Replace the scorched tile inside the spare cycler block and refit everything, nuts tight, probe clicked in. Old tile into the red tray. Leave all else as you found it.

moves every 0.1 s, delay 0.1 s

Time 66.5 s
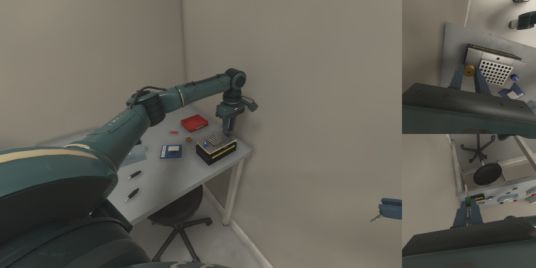C538 R584570285458571556419499441010e625533181 L529597378500600500425500434025e463550342 E536537

hold
L500499500500500500500
L500499500500504500510
L500499500500525500506
L500500500501547500500
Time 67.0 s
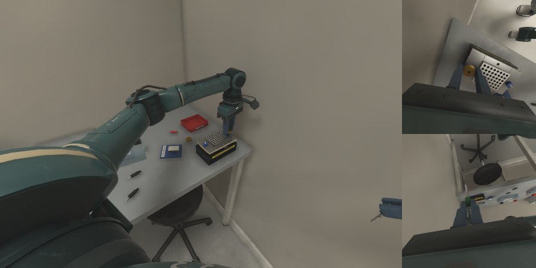C538 R584569285458571556419499441010e625533181 L529597378500600500429500429033e463550342 E536537

L500500500501559500500
L500500500501561500500e498496500
L500500500500561500500
L500500500500562500500
L500501500501562500500
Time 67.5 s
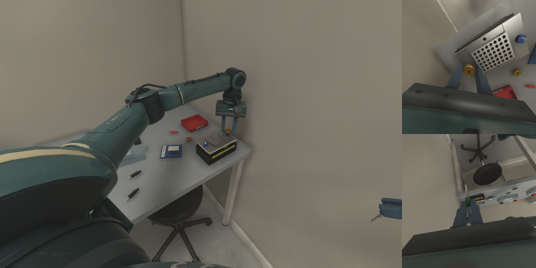C538 R584570285458571556419499441010e625533181 L529596378500600500404500528031e463549342 E536537

L500501500501553500488e499498500
L499500500500512500500
L500499500500466500500
L500499500499443500500
L500499500499439500500e500498500
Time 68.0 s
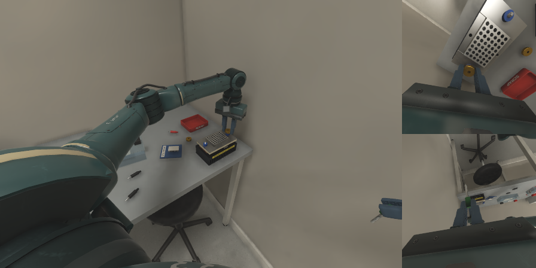C538 R584570285458571556419499441010e624533181 L529597378500600500412500547025e463549342 E536537

L500499500499438500500
L500499500499438500500
L500499500499439500500
L500499500500448500510
L500499500500488500506
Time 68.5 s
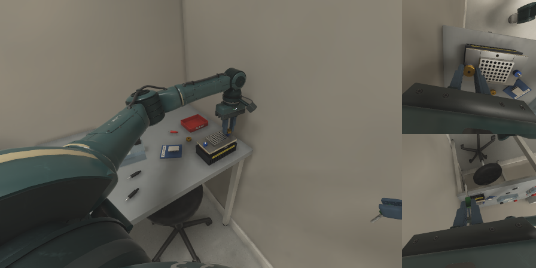C538 R584570285458571556419499441010e625533181 L529597378500600500419500442025e463550342 E536537

L500500500500533501500e501495500
L500501500500556500500
L500500500500562500500
L499500500501561500500
L500500500501561500500
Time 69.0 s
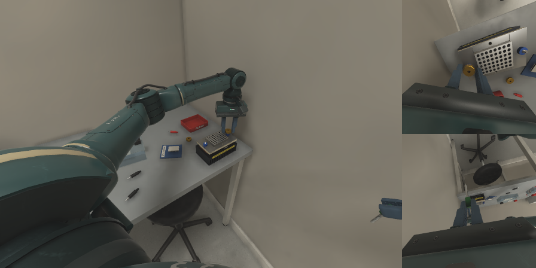C538 R584570285458571556419499441010e625533181 L529597378500600500400500506031e463549342 E536537

L500500500501562500500e498496500
L500500500500553500488
L500500500500511500500
L500500500500467500500
L500500500500443500500
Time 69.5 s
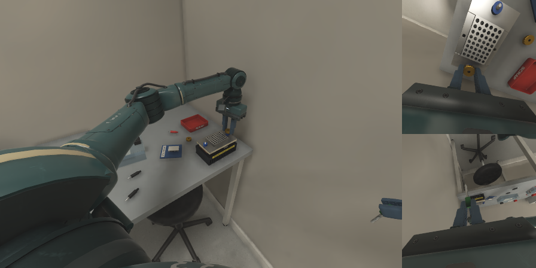C538 R584570285458571556419499441010e625533181 L529597378500600500424500565025e463548342 E536537

L500501500499439500500e500500500
L500500500499439500500
L500500500499439500500
L500501500499439500500
L500501500499446500510
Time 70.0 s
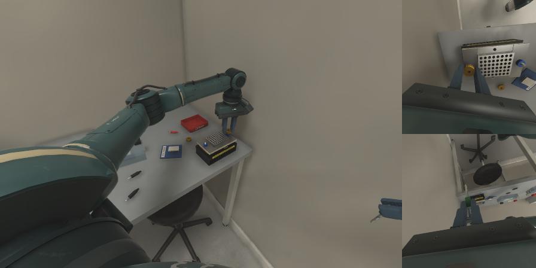C538 R584570285458571556419499441010e625533181 L529597378500600500408500461025e463549342 E536537

L500501500500487500506e499499500
L500501500500534500500
L500499500500556500500
L500499500500561500500
L500499500501562500500e498496500
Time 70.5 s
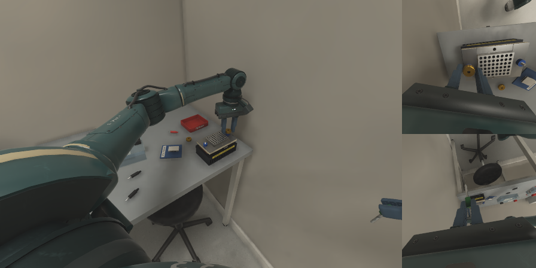C538 R584570285458571556419499441010e625533181 L529597378500600500402500483031e463550342 E536537

L500500500501563500500
L500500500501562500500
L500501500500553500488
L500500500500511500500
L500500500499467500500e500498500
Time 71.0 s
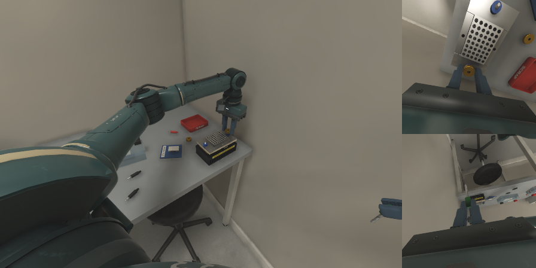C538 R584570285458571556419499441010e625533181 L529597378500600500433500574026e463549342 E536537

L500500500499443500500
L500500500500438500500
L500500500500438500500
L500500500499439500500e500499500
L500500500499438500500
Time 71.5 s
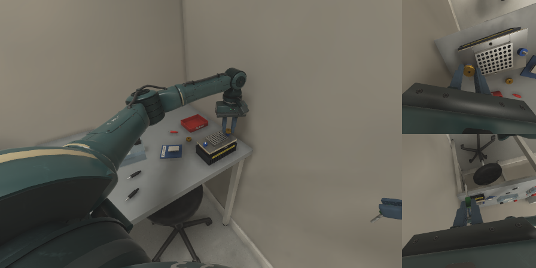C538 R584570285458571556419499441010e625533181 L529597378500600500402500481025e463549342 E536537

L500500500499447500510
L500500500500488500506
L500500500500534500500
L500500500500557500500
L500500500501561500500e498497500
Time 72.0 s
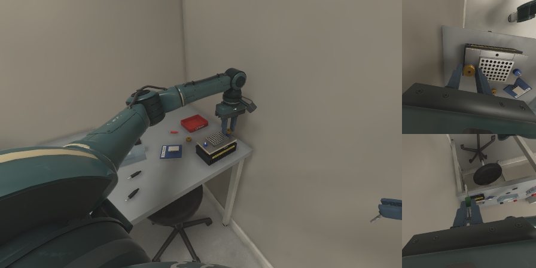C538 R584570285458571556419499441010e625533181 L529597378500600500407500462031e463550342 E536537

L500500500501562500500
L500499500501562500500
L500500500500561500500
L500500500500554500488e499495500
L500500500500511500500
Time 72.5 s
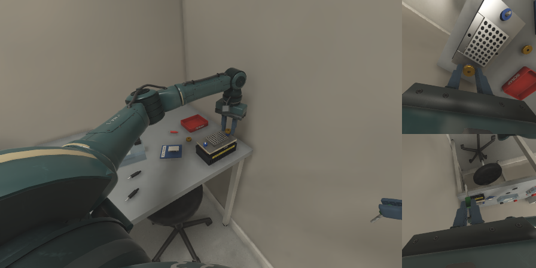C538 R584570285458571556419499441010e625533181 L529597378500600500425500566031e463549342 E536537

L500500500500467500500
L500500500500443500500
L500500500499439500500
L500500500499438500500
L500500500499438500500e500500500
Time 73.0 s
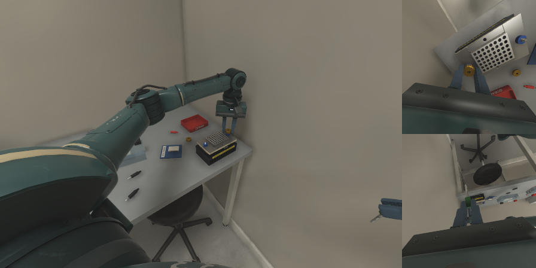C538 R584570285458571556419499441010e625533181 L529597378500600500400500505025e463549342 E536537

L500500500499438500500
L500500500499446500510
L500500500500488500506
L500500500501533500500
L500500500501557500500e498497500
